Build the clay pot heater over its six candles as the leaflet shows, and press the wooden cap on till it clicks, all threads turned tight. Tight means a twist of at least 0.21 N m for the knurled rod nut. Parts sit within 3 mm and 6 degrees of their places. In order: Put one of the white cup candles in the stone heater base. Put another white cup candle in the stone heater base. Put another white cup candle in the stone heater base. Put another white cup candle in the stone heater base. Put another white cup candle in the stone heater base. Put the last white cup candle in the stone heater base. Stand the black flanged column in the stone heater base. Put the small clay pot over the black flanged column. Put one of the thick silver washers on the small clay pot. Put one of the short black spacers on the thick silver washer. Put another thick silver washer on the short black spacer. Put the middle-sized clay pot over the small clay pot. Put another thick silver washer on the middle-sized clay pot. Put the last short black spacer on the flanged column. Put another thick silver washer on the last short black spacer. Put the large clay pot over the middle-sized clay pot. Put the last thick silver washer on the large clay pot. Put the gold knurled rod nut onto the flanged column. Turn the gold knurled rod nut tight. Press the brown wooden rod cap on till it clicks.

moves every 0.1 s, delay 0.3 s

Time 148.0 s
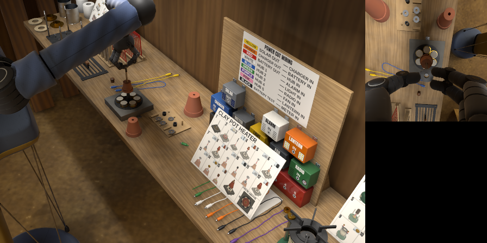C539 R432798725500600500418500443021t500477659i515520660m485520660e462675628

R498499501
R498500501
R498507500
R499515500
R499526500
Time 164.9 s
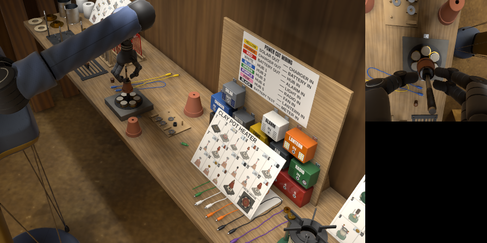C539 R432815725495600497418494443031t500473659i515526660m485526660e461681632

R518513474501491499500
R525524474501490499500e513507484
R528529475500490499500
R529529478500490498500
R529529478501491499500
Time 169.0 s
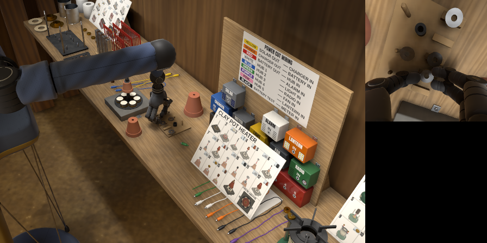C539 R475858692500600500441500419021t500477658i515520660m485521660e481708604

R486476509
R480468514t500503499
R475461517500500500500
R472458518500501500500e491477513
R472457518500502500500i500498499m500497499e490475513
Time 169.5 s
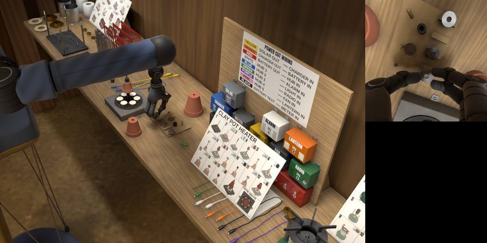C539 R471848695500600500441500419021t500477659i515519660m485521660e480701605

R472456518499503500500
R472455518499504501500
R473456518500506501500
R473456518500507500500
R473455519499508500500e486478516
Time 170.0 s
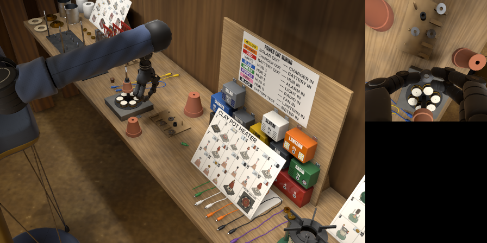C539 R457826705501600500438500422021t500477659i515519660m485521660e475688611

R473457520499508500500e485479517
R473460521500510500500e485482517
R474464521500511500500
R476474521500510501500
R479487519499508501500
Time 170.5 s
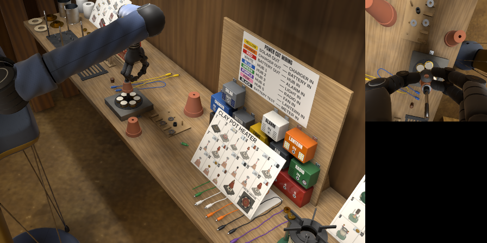C539 R443803715501600500427501431021t500477659i515519660m485521660e468676618

R483496515500505500500
R489500509500503500500
R494500503500501500500
hold
R498499500
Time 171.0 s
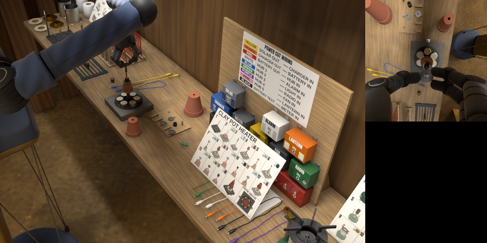C539 R433794724500600500418500443021t500477659i515519660m485521660e463674626

hold
hold
hold
R499501500
R499503499
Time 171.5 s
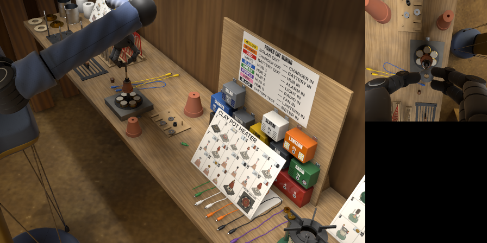C539 R432794725500600500418500443021t500477659i515519660m485521660e463674626

R499504499
R498505500
R498506500
R498507500
hold
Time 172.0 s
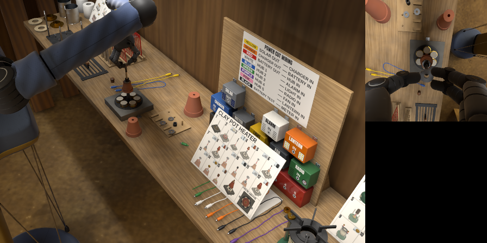C539 R432796724500600500418500443021t500477659i515519660m485521660e463676627

Ri500499500m500496498
hold
hold
R498505500
R498512500
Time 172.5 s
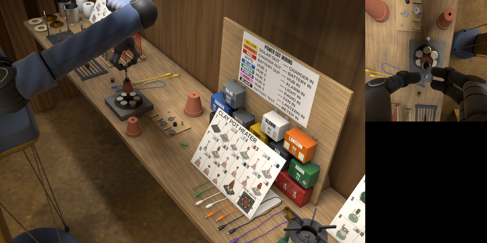C539 R432798724500600500418500443021t500477659i515519660m485521660e463677627

R499520500
R499525501e501516506
R499528500e501518506
R498527500t500503499e501517505
R498519500t500503498i500498500e501515504
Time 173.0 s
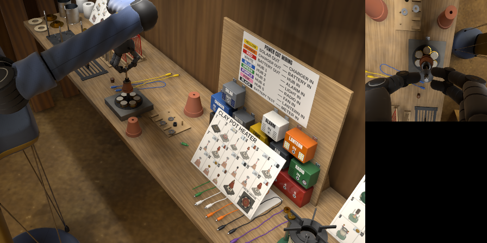C539 R432805724500600500418500443021t500477659i515519660m485521660e464682629

R498507500
R498502500
R498500500
hold
hold
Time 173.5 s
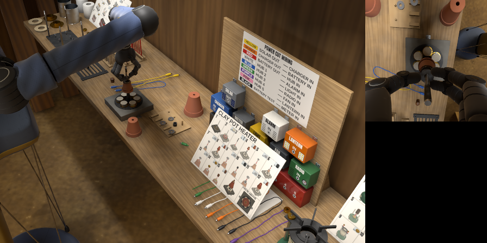C539 R432815724500600500418500443019t500478659i515519661m485519659e464687630

Rt500503499m500498499
Rt500501500i500499500m500499500
Rt500499500i500501500m500501500
Rt500498500i500502500m500502500
Rt500496500i500504500m500504500
Rt500495500i500505500m500505500
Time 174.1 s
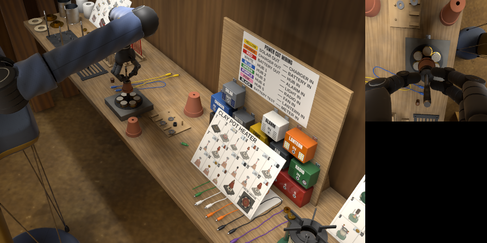C539 R432815724500600500418500443019t500478659i515519661m485519659e464687630

Rt500488501i500513499m500512500
Rt500487506i500520510m500519512
Rt500485513i500518513m500518514
Rt500489512
hold
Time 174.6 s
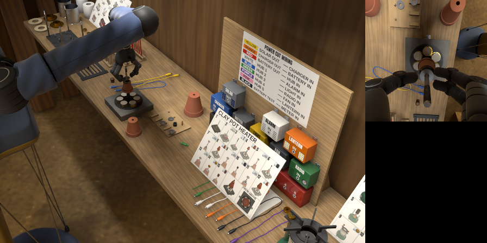C539 R432815724500600500418500443044t500466661i515532663m485532663e464687630

Rt500495503
Rt500499500
hold
hold
R498496500
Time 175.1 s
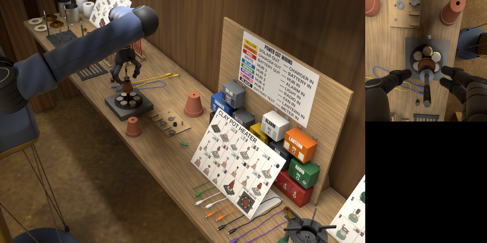C539 R432815724500600500418500443068t500453674i515544674m485544673e464687630

R498492500t500501500
R498487500
R499485498
R503487488
R507493476
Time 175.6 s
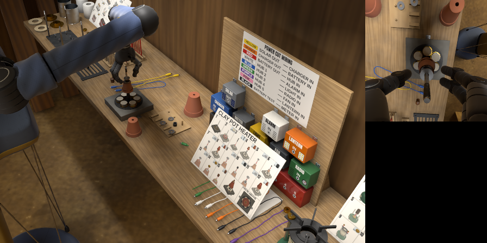C539 R432813724500600500418500443066t500455672i515544674m485544673e464686629

R509503463
R509513455e521505466
R508521452e521509465
R507523452e520513466
R507525452e520515464
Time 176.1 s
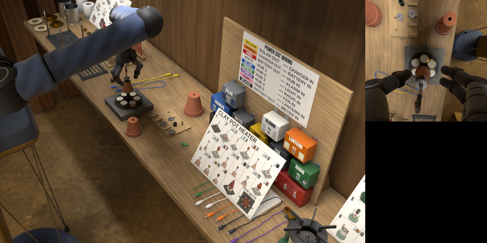C539 R436812709500600500418500443066t500455672i515544674m485544673e472684616

R507524453e518515464
R507524454e516515465
R507522456
R505517463
R504513471
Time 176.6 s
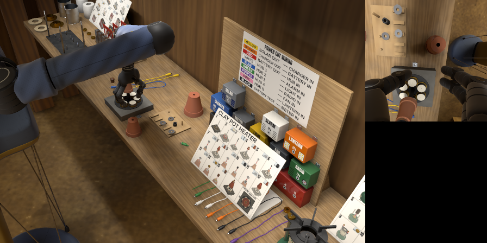C539 R441826684500600500418500443066t500455672i515544674m485544673e482691597

R502509481
R501506489
R500502495
hold
hold
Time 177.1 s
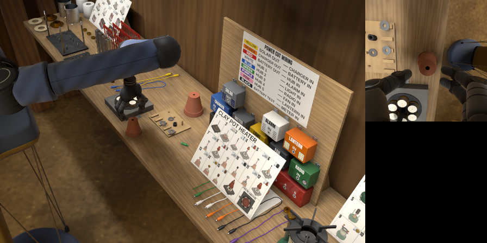C539 R443833670500600500418500443066t500455672i515544674m485544673e486695586

hold
R499511500
R499522501e501516505
R498524501e501516505
R498517501
R498512500
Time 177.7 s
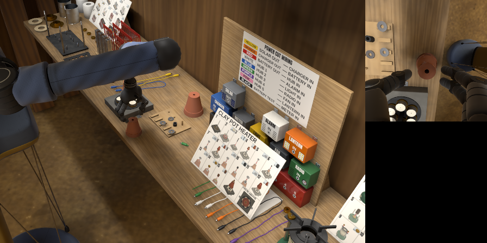C539 R444838669500600500418500443066t500455672i515544674m485544673e486699587

R499507500
hold
R498500500
hold
hold
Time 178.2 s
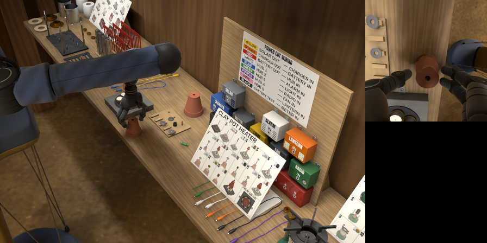C539 R444845669500600500418500443066t500455672i515544674m485544673e486703588

Rt500502497i500496494m500495494
Rt500505492i500495492m500495492
Ri500496493m500495493
Rt500503494i500496492m500496492
Rt500502497i500496494m500496494
Rt500501498i500495496m500496496
Rt500502497i500495498m500496498
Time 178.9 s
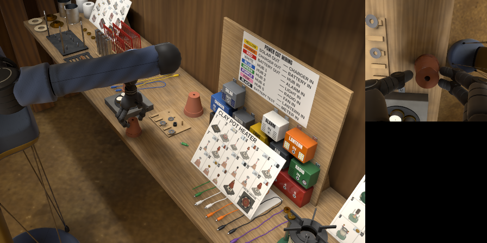C539 R444845669500600500418500443055t500460665i515538666m485538665e486703588

Rt500503496m500496499
Rt500504497i500499499m500495500
Rt500504499m500495500
Rt500501501i500498500m500499500
Rt500505499i500494498m500495497
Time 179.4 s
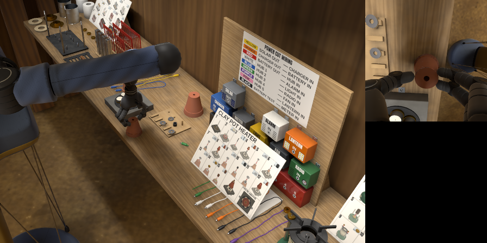C539 R444845669500600500418500443045t500464659i515532660m485531660e486703588

Rt500510497i500491497m500491496
Rt500512496i500490496m500490496
Rt500512495i500489496
R499496500
R499494500
R498491500
R498489501
R498483506
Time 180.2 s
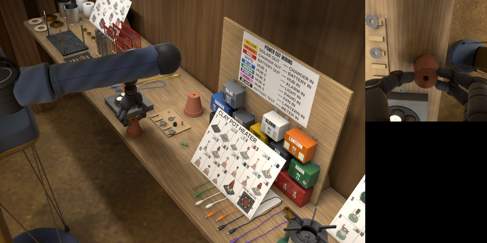C539 R444844669500600500418500443043t500465660i515531660m485530660e486702588

R497477512
R496468518e495480509
R495460522e493474511
R494455524e492472511
R493452526e490473514
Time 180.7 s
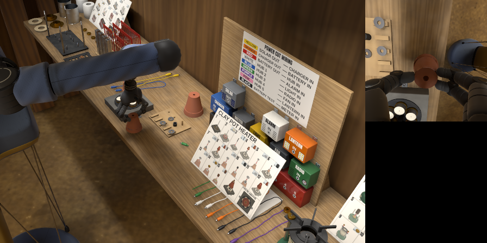C539 R443836673500600500418500443043t500465660i515531660m485530660e485696590

R493451527e489474515
R494451527e488472514
R493452527
R493452527
R493452528
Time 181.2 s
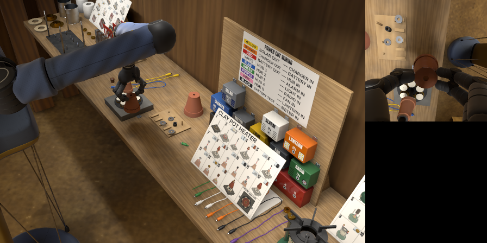C539 R441812686500600500418500443043t500465660i515531660m485530660e479680597

R493453528499500500500e483472517
R491454531e474459522
R491457534e472461524
R489465538500500501500e475477527
R489476539
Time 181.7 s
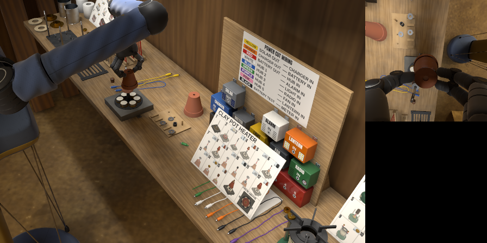C539 R438786701499600499418499443043t500465660i515531660m485530660e469662606

R491492535
R492503529
R493507520
R495505511
R497502505
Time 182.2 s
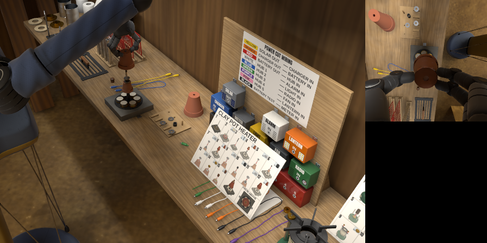C539 R433774720498600499418498443043t500465660i515531660m485530660e459657621

hold
hold
R498499500
hold
hold
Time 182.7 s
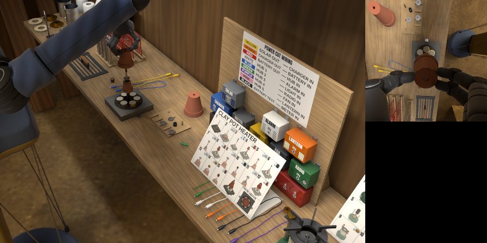C539 R432777725498600499418498443043t500465660i515531660m485530660e458659624

R497508500499500499500
R496518499
R497529499
R498535500e505522508
R499534500e503521509
R498526500
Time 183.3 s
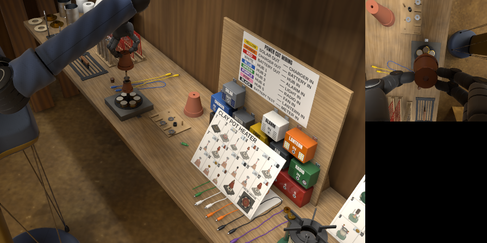C539 R432782725499600498418498443043t500465660i515531660m485530660e458663626

R498518499
R498511500
R498508500
R498509500
R498512501
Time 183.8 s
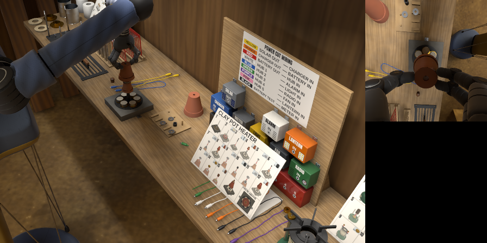C539 R432798724499600498418498443043t500465660i515531660m485530660e460671629

R499519501
R499530500
R498537500
R499527500e501518507
R498512500
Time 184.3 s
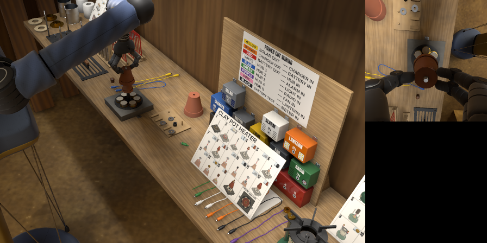C539 R432806725499600498418498443043t500465660i515531660m485530660e461678631

hold
R498499499
Rt500513494i500490497m500491497
hold
Rt500510496i500492498m500493498
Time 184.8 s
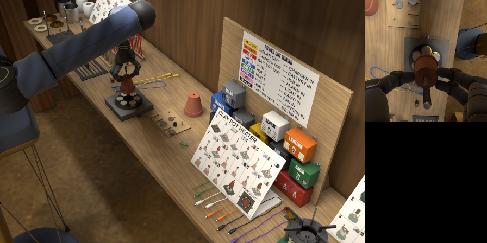C539 R432816724499600498418498443043t500465660i515531660m485530660e461682632

Rt500503499i500497499m500497499
Rt500499502i500500499m500500499
Rt500498503i500502499m500502499
Rt500496506i500504500m500504500
Rt500496506i500505502m500504502
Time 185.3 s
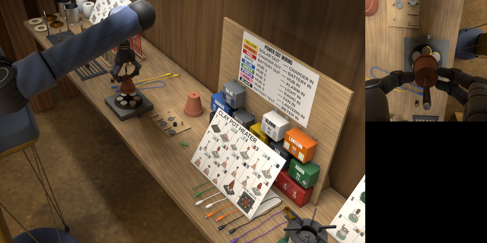C539 R432816724499600498418498443043t500465659i515531661m485531660e461682632

Ri500505506m500506506
Rt500499499i500504505
Rt500499499
Rt500499499
Rt500500499
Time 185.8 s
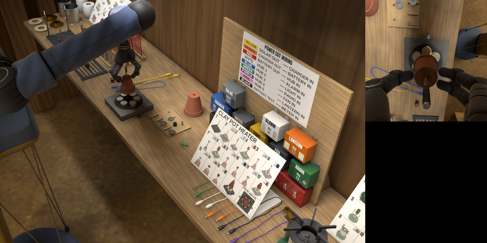C539 R432816724499600498418498443055t500460667i515537664m485537664e461682632

R498496500
R498491500
R498483500
R500477498
R509481486500495500500
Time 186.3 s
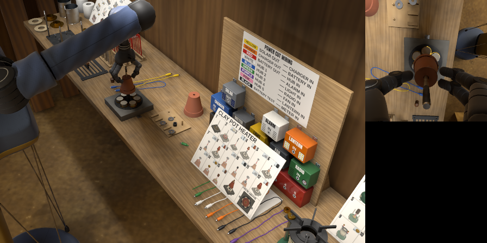C539 R432815724499600498418498443056t500460665i515539666m485538666e461681632

R519492473500490500500
R527507465500486500500e517496471
R532519465500484500500e517502473
R534528467500484500500e517510476
R533532471500485500500e517515478
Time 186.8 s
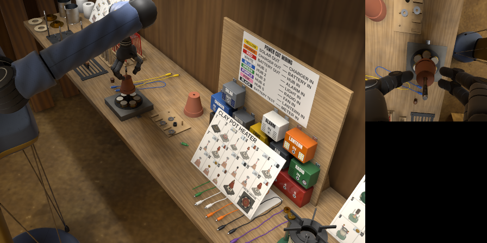C539 R438809717500600499424499435056t500460664i515539666m485538666e466675621

R532534474500487500500e515518481
R533534476501488499500e514518482
R534535475501489499500e513520483
R534534476500491500500e514523481
R534533477500495500500e517534477
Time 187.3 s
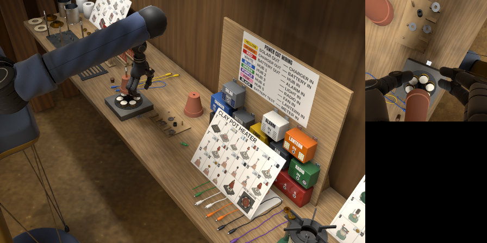C539 R456825700500600499445499417056t500460664i515538666m485538666e475682609

R531530478501498499500e516535477
R526525481501499499500e511527483
R520518486
R513512490e505516492
R508506494e505515491
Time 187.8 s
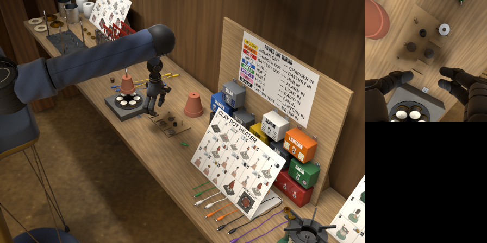C539 R475844688500600500455500411056t500460664i515538666m485538666e482695598

R503502497
hold
hold
hold
hold
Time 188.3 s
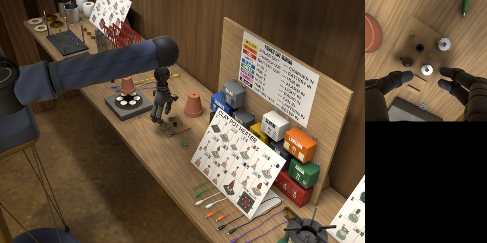C539 R481849684500600500455500411056t500460664i515538666m485538666e484700594

R498500500t500502497i500495494m500496494
R498502500t500512494i500488494m500488494
R499504501i500488496m500488496
R499506501i500497499m500497499
R499507500i500497500m500497500
R499507500t500493504
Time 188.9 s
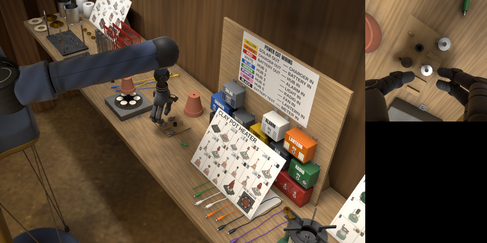C539 R480850684500600500455500411037t500469660i515529660m485529660e484701595

R499509500t500498501i500494498m500493498
R498512500t500502499i500499500m500498500
R498512500t500505498
R498508500
R499503500m500501500
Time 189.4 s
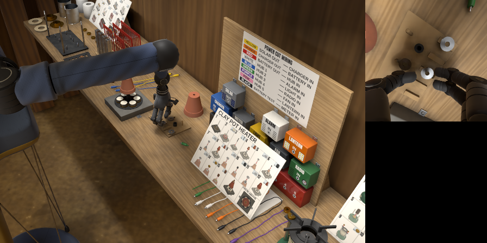C539 R480856684500600500455500411032t500469660i515524659m485524659e484705596

hold
hold
Rt500504500i500496500m500496501
Rt500505500i500495500
Ri500495500m500495500
Rt500503500i500495500m500495500
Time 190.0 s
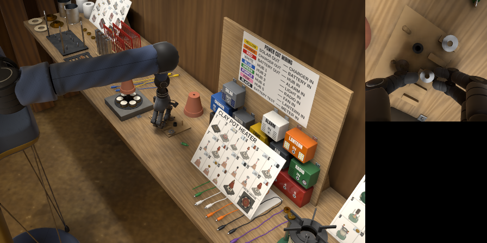C539 R480858684500600500455500411029t500474659i515525660m485524660e484707596

Rt500503500i500495500m500495500
Rt500499500i500499500m500499500
Rt500501498i500500499m500498499
Ri500499498
Rt500503499i500498499m500496499
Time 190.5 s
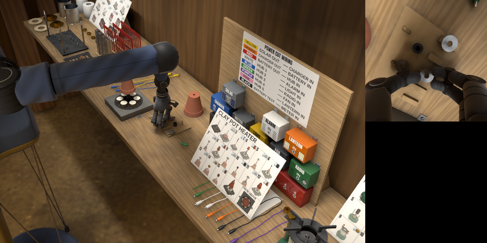C539 R480858684500600500455500411020t500477659i515519661m485520661e484707596

R498497501
R498494500
R499489500m500497499
R498485501t500502499i500499500m500498499
R492481506500501500500
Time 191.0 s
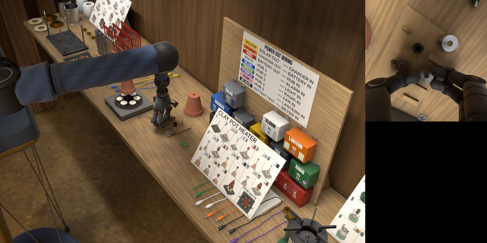C539 R480858684500600500455500411020t500477659i515519660m485520660e484706596

R486478511499502500500
R480472516499503500500e494486513
R475467520500503500500e493483514
R473463522500504500500e492482515
R472462522500505500500
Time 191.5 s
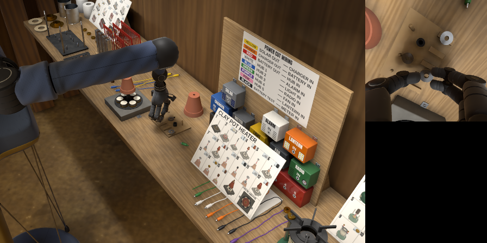C539 R476847688500600500452500412020t500477659i515519660m485520660e483700598

R473461521499506500500
R473460522499507500500
R473461522500507500500t500503499i500498500m500497499
R473461521500508500500t500504498m500496498e489482516
R473461521500508500500e487481518
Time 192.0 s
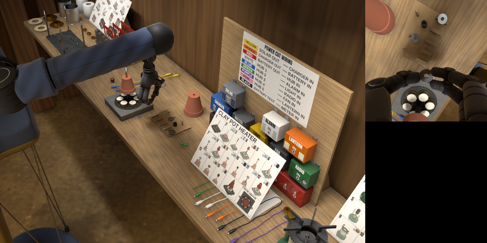C539 R462827700500600500444500417020t500477659i515519660m485520660e478689606

R473460522499509501500
R472461522499509501500
R472461522500510500500
R472466522500511500500
R472471523500511500500
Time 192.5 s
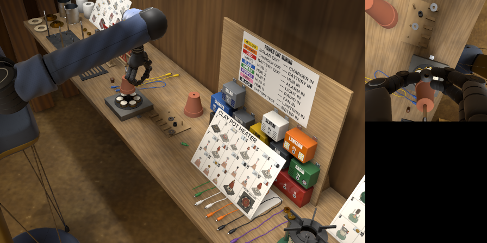C539 R448806711500600500431500427019t500477659i515519661m485519660e472679614

R475481521500509500500e485494522
R477489519500507500500e486496520
R483496513500505500500e489498516
R490500508500503500500e492498511
R495500504e495499507
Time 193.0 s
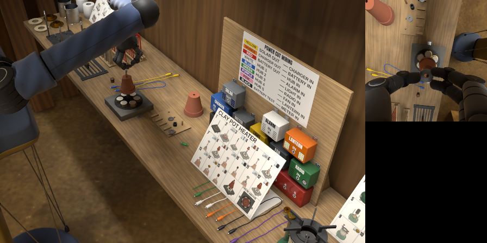C539 R435794723500600500419500441019t500477659i515519661m485519660e464673624

Re499501502
hold
hold
R498502500
R497504500
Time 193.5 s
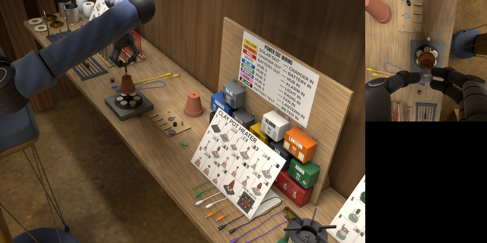C539 R432794725500600500418500443019t500477659i515519661m485519660e462672627

R497505500
R498504500
R499506500
R499507500
R498505500
